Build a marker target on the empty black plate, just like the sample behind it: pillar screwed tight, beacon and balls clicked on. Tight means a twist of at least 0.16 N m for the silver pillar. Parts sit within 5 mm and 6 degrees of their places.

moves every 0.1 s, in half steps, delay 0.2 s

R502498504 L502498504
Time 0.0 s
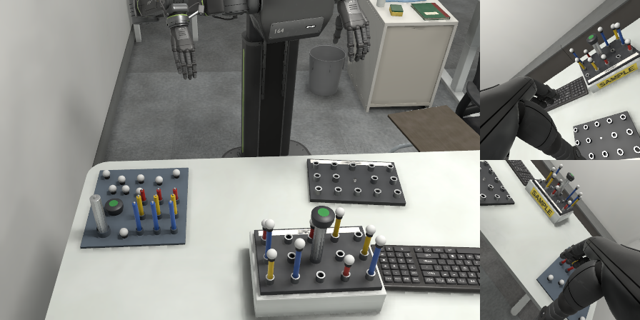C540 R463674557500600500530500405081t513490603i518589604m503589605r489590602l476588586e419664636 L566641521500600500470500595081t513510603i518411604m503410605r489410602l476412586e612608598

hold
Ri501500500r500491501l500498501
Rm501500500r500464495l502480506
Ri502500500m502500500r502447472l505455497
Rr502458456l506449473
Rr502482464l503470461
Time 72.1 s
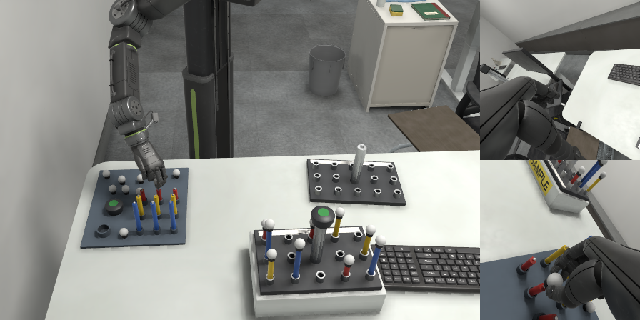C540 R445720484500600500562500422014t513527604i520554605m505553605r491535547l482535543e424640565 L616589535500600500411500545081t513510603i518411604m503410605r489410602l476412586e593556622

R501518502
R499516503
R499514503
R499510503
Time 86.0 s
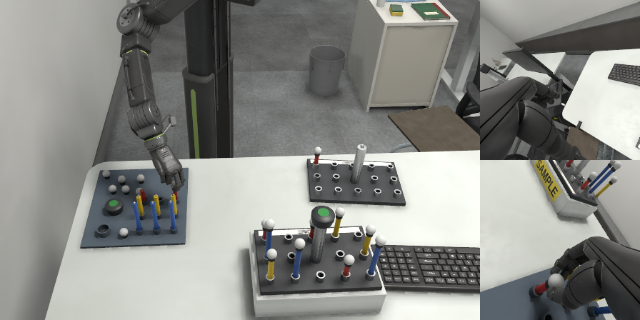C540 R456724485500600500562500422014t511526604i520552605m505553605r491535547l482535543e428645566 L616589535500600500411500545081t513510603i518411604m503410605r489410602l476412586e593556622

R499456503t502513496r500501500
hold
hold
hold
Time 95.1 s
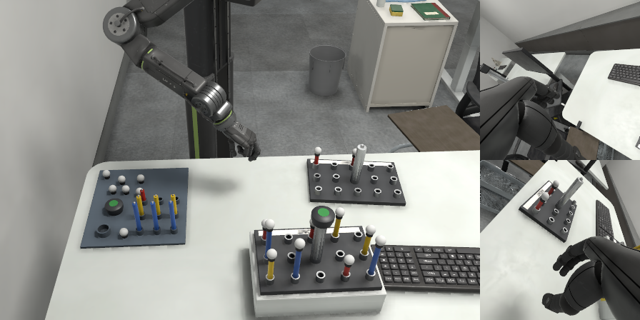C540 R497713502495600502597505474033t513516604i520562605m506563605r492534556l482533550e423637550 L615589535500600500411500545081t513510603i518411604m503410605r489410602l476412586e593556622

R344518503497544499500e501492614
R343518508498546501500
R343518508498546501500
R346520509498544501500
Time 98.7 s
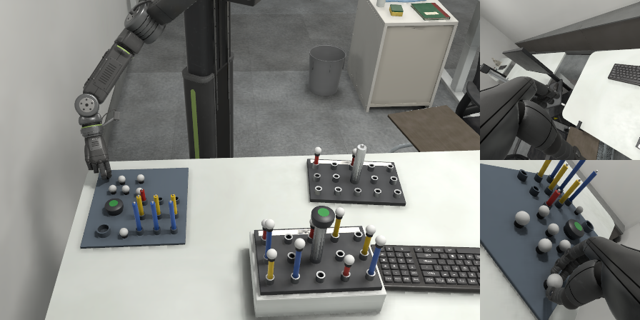C540 R402736510500600500532500405014t513526604i520553605m505553605r492534553l482533548e432648574 L615589536500600500411500545081t513510603i518411604m503410605r489410602l476412586e593556622

R527452480499488498500t502513496r500500498l500500498
R549436462500480500500e473458518
R571436445500476500500r500500498l500500498e470456506
R585442433500474500500e469462487
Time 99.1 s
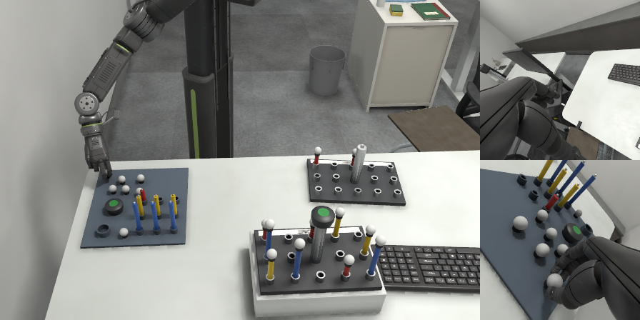C540 R403733508500600500534500406014t512526604i520553605m504553605r492533551l483533546e430646575 L615589535500600500411500545081t513510603i518411604m503410605r489410602l476412586e593556622

R593450425499472498500e473470472
R597458421499472498500t501514496r500501499l500501499e476478458
R597466421499472498500
R592478428499474498500e497508450
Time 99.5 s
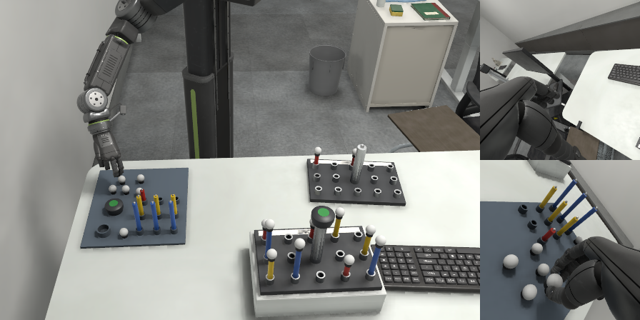C540 R415724498499600500547501412014t513526604i520553605m504552604r492533549l482533544e426640575 L615589536500600500411500545081t513510603i518411604m503410605r489410602l476412586e593556622

R581488439499476498500e512526456
R554494458t500513496r500501499l500501499e516530470
hold
hold
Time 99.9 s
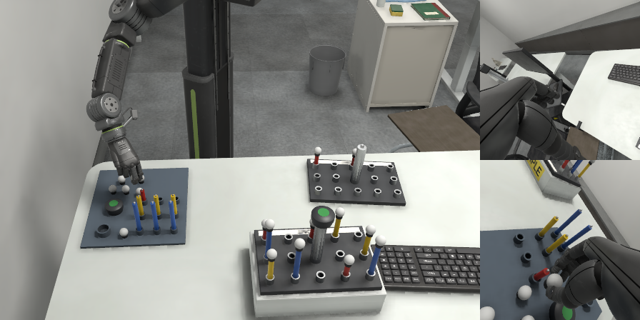C540 R430720486500600500559500420014t513526604i520553605m504552604r492534548l482534543e424639567 L615589535500600500411500545081t513510603i518411604m503410605r489410602l476412586e593556622

R502498499
Rr499501499l500501500
hold
R499502503
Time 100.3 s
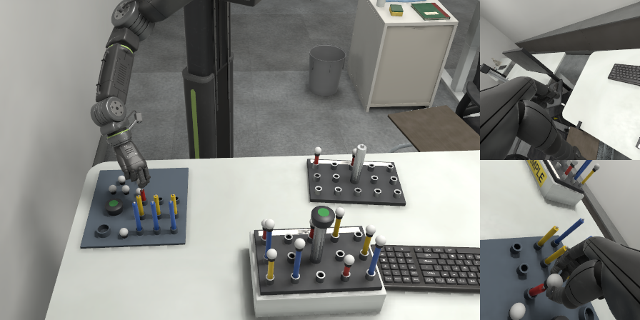C540 R434720483500600500562500422014t512526604i520553605m504552604r492535547l482535543e425642565 L615589535500600500411500545081t513510603i518411604m503410605r489410602l476412586e593556622

R499508503e509512501
R499514503e515520500
R499518503e519526499
R499518503e518524497
R499518503
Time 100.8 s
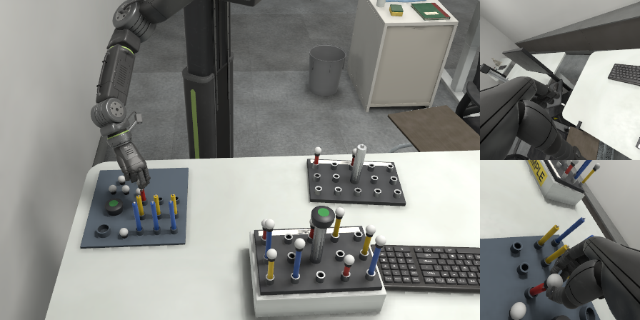C540 R434721483500600500562500422014t512526604i520553605m504552604r491536547l481535543e427643565 L615589535500600500411500545081t513510603i518411604m503410605r489410602l476412586e593556622

R499514503
hold
R500498504
R499488503
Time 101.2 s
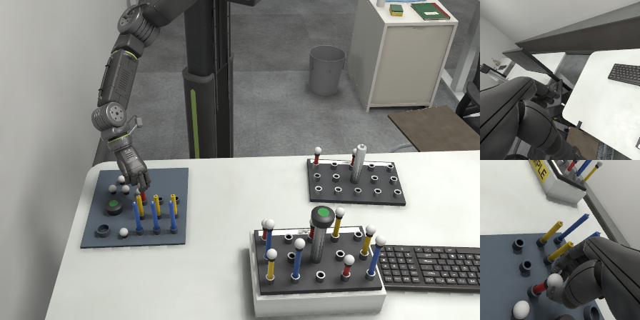C540 R433724483500600500562500422014t512526604i520553605m504552604r491536547l481535543e429646564 L616589535500600500411500545081t513510603i518411604m503410605r489410602l476412586e593556622

R499468503
R501444502
R502440504
R500456504
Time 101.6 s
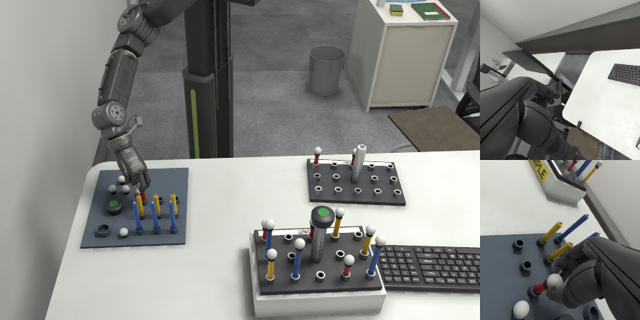C540 R433721483500600500562500422014t512526604i520553605m504552605r491536547l481535543e428644566 L615589535500600500411500545081t513510603i518411604m503410605r489410602l476412586e593556622

hold
hold
hold
hold
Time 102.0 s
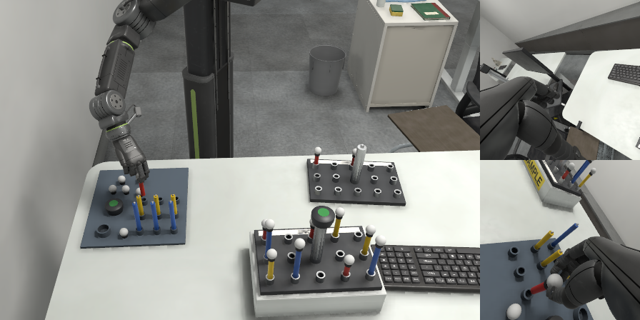C540 R434715484500600500562500422014t512526604i520553605m504552605r491536547l481535543e426642567 L616589536500600500411500545081t513510603i518411604m503410605r489410602l476412586e593556622

R501498502
R505496502
R532492504500498500500
R565486506
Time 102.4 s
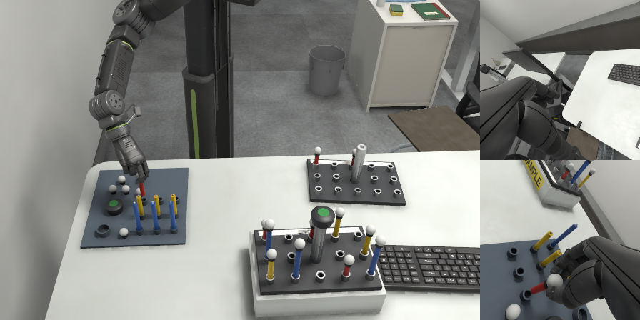C540 R434715483500600500562500422014t512526604i520553605m504552605r491536547l481535543e426642567 L615589535500600500411500545081t513510603i518411604m503410605r489410602l476412586e593556622

R600484507500496500500
R624486508500496500500
R637488509500496500500
R642488509500496500500
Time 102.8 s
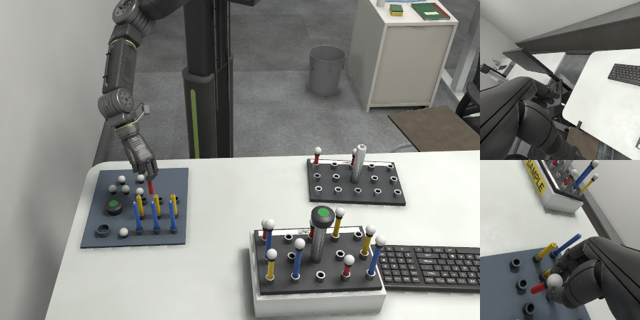C540 R442713484500600500563501422014t512526604i520553605m504552605r491536547l481535543e426641568 L615589535500600500411500545081t513510603i518411604m503410605r489410602l476412586e593556622

R642488509500496500500
R642490509500496500500
R642492509502496499500
R642492509502496499500
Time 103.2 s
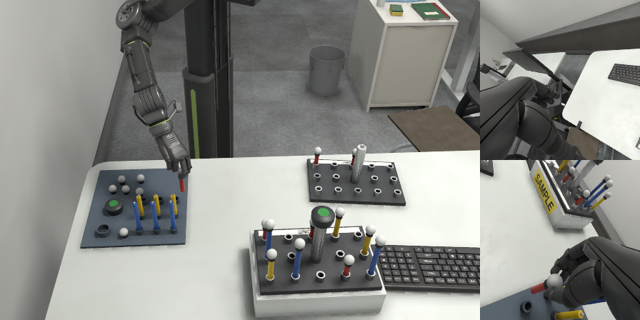C540 R464712485499600501565501424014t512526604i520553605m504552605r491536547l481535543e428645568 L616589535500600500411500545081t513510603i518411604m503410605r489410602l476412586e593556622

R641492507502496499500e547552468
R639492508500496500500i498492497m501493497e549550462
R639492508500494500500e560554462
R640492510e570556460
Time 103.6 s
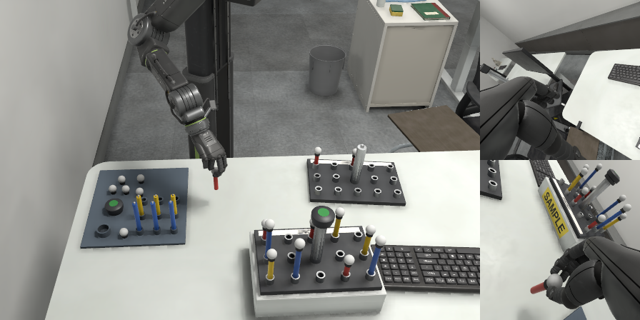C540 R487711486499600502566502425014t512526604i520553605m504552605r491536547l481535543e436654565 L616589535500600500411500545081t513510603i518411604m503410605r489410602l476412586e593556622

R642492509500494500500e568548449
R642494509e571544445
R642494509500496500500
R642496509500496500500
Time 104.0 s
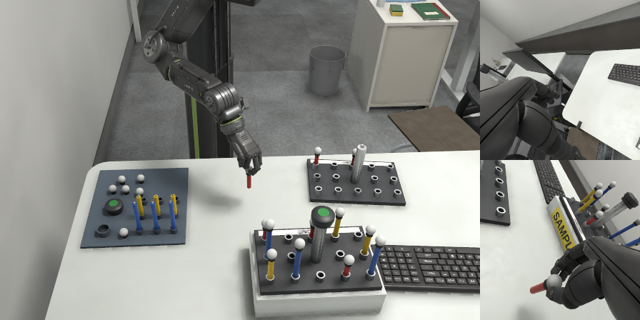C540 R510710487498600502568503427014t512526604i519552605m506552604r491536547l481535543e446662559 L616589535500600500411500545081t513510603i518411604m503410605r489410602l476412586e593556622

R642496509500496500500
R643496511502494499500
R642496509
R642498509500494500500e603516449
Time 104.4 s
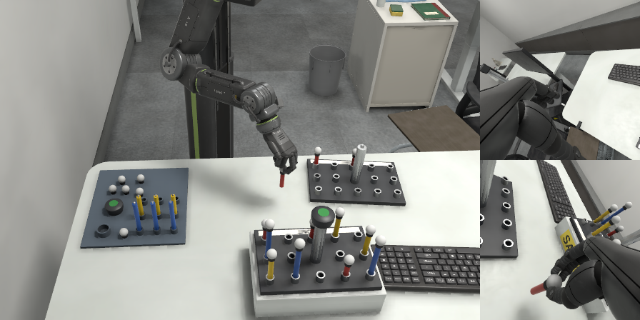C540 R533710488497600503570504429014t512526604i519552605m506552604r491536547l481535543e460669551 L616589535500600500411500545081t513510603i518411604m503410605r489410602l476412586e593556622

R640500510e604508449
R640500510500496500500
R640500510499496498500t502514496i499494499m500494498e612496456
R643502511499494498500e611488455
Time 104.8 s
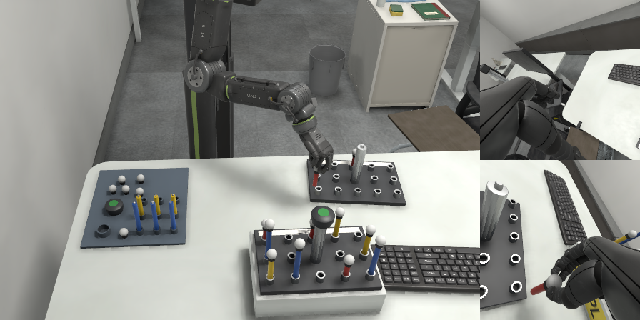C540 R556711489497600503572505430014t512526604i519552605m506552604r491536547l481535543e478673544 L616589535500600500411500545081t513510603i518411604m503410605r489410602l476412586e593556622

R640506510e614480458
R637512509500496500500t502513496i499492497e613472454
R625518509502496499500e607468465
R605524509e593466468
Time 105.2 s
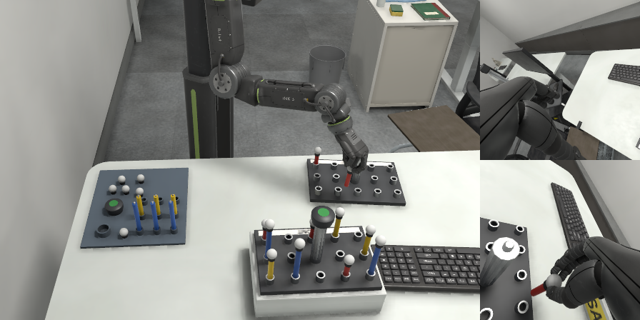C540 R579712490496600503573505432014t512527604i520553606m506553605r491536547l481535543e496672537 L616589535500600500411500545081t513510603i518411604m503410605r489410602l476412586e593556622

R569520506
R535512505499498498500
hold
hold
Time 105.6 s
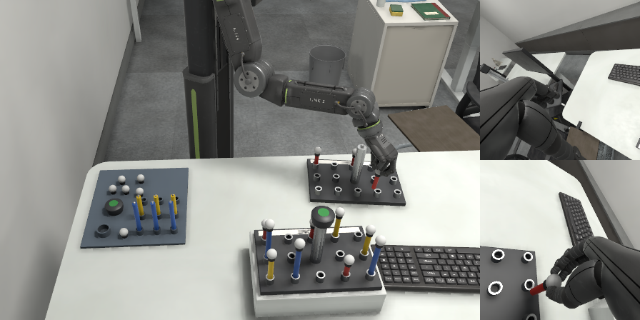C540 R598715491496600504574506433013t513527604i520553605m506553605r491536547l481535543e511667532 L616589535500600500411500545081t513510603i518411604m503410605r489410602l476412586e593556622

R499498503
hold
R501500502
R503502501
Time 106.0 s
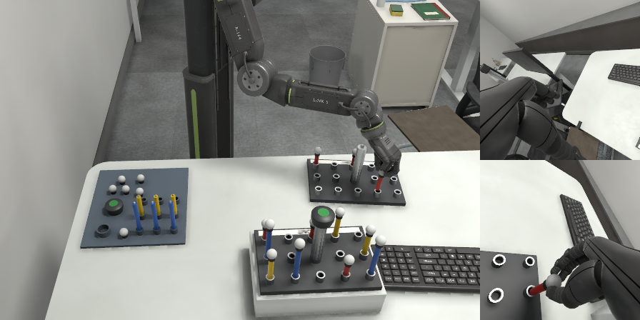C540 R599716491496600504575505434013t513527604i520553605m506553605r491536547l481535543e512666531 L615588535500600500411500545081t513510603i518411604m503410605r489410602l476412586e593556622

R503502501
R503504501
R501508502
R499516503m499493497e505496491
